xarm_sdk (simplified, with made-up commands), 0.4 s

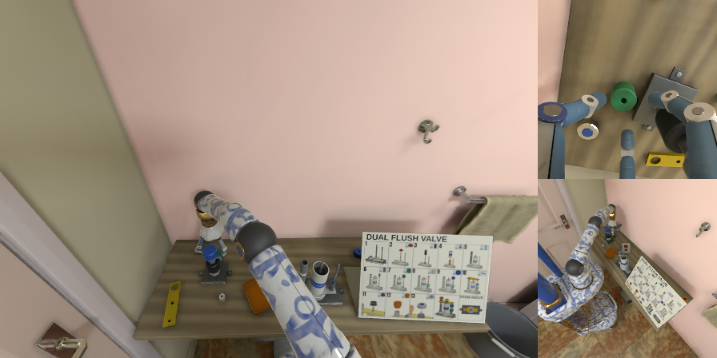R 568 362 66, -5 -2 -100, -98 17 4, 57, tips 0 -37 147, 31 18 147, -32 18 147. Base. Camera 29 150 775, 83 -1 -55, -2 -100 0
arm.set_servo_cartesian([568.3, 361.7, 66.4, 177.4, -1.8, -99.5])
arm.set_gripper_position(342)
arm.move_thumb(0.0, -36.8, 146.9)
arm.move_index(31.3, 18.3, 147.0)
arm.move_middle(-31.7, 18.4, 146.9)
base.move(0.0, 0.0, 0.0)

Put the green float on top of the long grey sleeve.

arm.set_servo_cartesian([570.5, 361.7, 61.4, 177.5, -1.7, -99.6])
arm.set_gripper_position(343)
arm.move_thumb(0.0, -36.9, 146.9)
arm.move_index(31.3, 18.4, 147.0)
arm.move_middle(-32.1, 17.8, 146.8)
